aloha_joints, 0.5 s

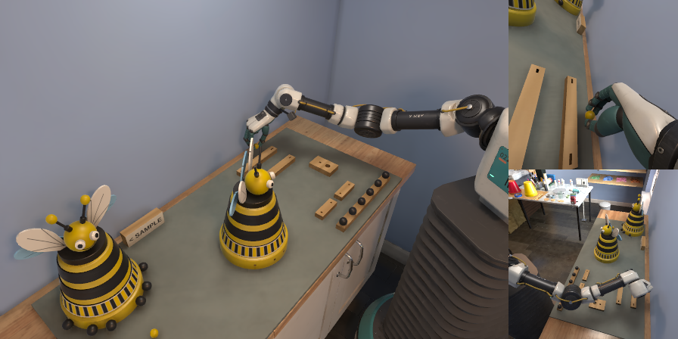R joints 43 52 55 57 -69 -33, 531 -645 80, 8 -5 -100, 100 5 8, 13, tips 15 31 125, 25 59 126, 6 60 125, -10 42 56, -22 41 51. Torso joints 342. Base. Camera 924 480 928, -25 -73 -63, -94 33 -1
[0.758, 0.906, 0.967, 0.993, -1.201, -0.571, 0.14, 0.015, 0.031, 0.125, 0.025, 0.059, 0.126, 0.006, 0.060, 0.125, -0.010, 0.042, 0.056, -0.022, 0.041, 0.051, 0.342, 0.000, 0.000, 0.000]

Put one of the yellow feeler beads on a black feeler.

[0.535, 1.091, 1.377, 1.440, -1.135, -0.463, 0.00, 0.016, 0.043, 0.122, 0.023, 0.054, 0.124, 0.006, 0.056, 0.123, -0.010, 0.041, 0.056, -0.022, 0.041, 0.051, 0.342, 0.000, 0.000, 0.000]
